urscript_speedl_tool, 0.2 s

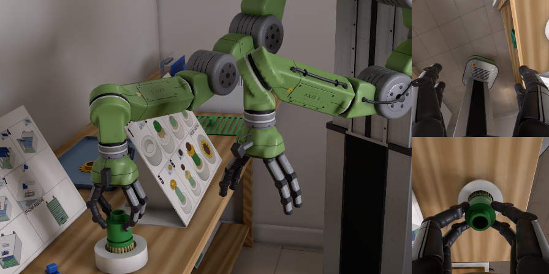R -204 659 1302, 0 100 0, 96 0 -27, 34, tips 19 -25 145, 18 25 146, -18 24 146, -18 -25 145. L 89 576 1229, 0 100 0, -81 0 59, 126, tips 18 74 147, 18 -74 147, -18 -74 147, -18 74 147. Base. Camera 757, -1 34 94, 100 3 0

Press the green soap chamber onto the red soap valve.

speedl(in_tool([0.000, 0.000, 0.000, 0.00, 0.00, 0.00]), a=5) # right
rq_move(217) # right
set_thumb([0.000, 0.000, 0.000]) # right
set_index([0.000, 0.000, 0.000]) # right
set_middle([0.000, 0.000, 0.000]) # right
set_ring([0.000, 0.000, 0.005]) # right
speedl(in_tool([0.000, 0.000, 0.000, 0.00, 0.00, 0.00]), a=5) # left
rq_move(0) # left
set_thumb([0.000, 0.000, 0.000]) # left
set_index([0.000, 0.000, 0.000]) # left
set_middle([0.000, 0.000, 0.000]) # left
set_ring([0.000, 0.000, 0.000]) # left
set_base([0.000, 0.000, 0.00])
